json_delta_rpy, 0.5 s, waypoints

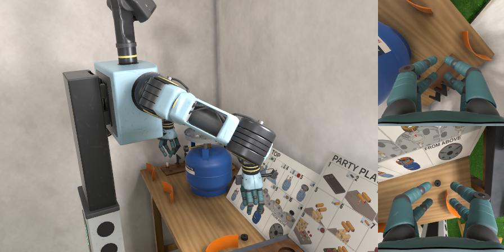R 373 -239 845, 3 -2 -100, -34 -94 1, 34, tips 19 -25 131, 19 25 131, -19 25 131, -19 -25 131. L 302 359 847, 0 0 -100, -57 82 0, 12, tips 18 14 131, 19 -14 131, -19 -14 131, -19 14 131. Base. Camera -208 -1041 1466, 39 87 -31, 90 -42 -5

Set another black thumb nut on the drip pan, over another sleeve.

{"right": {"position": {"x": -12.7, "y": 15.5, "z": -50.0}, "rotation": {"roll": 0.5, "pitch": 1.3, "yaw": 52.8}, "index": {"index_x": 0.0, "index_y": 0.1, "index_z": 0.0}, "middle": {"middle_x": 0.0, "middle_y": -0.1, "middle_z": 0.8}, "ring": {"ring_x": 0.0, "ring_y": 0.6, "ring_z": -0.1}}, "left": {"position": {"x": 0.0, "y": -0.1, "z": 0.0}, "rotation": {"roll": 0.1, "pitch": 0.0, "yaw": 0.0}, "grip": 0.10, "index": {"index_x": 0.0, "index_y": 0.1, "index_z": 0.0}, "middle": {"middle_x": 0.0, "middle_y": -0.1, "middle_z": 0.0}, "ring": {"ring_x": 0.0, "ring_y": 0.1, "ring_z": 0.0}}, "base": {"forward": -0.1, "left": -0.1, "turn_left": 0.0}}
